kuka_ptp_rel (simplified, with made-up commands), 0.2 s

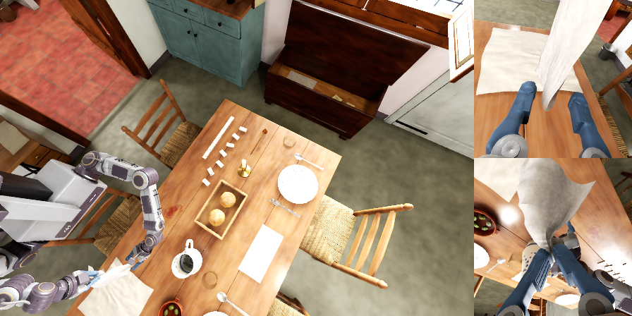R joints 164 16 36 105 30 -57 121, 368 -114 1088, 9 18 -98, -89 45 0, 2. L joints 96 19 59 83 -4 -42 -100, 393 -70 912, -27 -87 -41, -96 29 0, 38. Torso joints 419. Base. Camera 776 336 1927, -21 27 -94, 85 52 -5

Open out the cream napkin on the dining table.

R: GRIP(0.0)
L: GRIP(0.1)
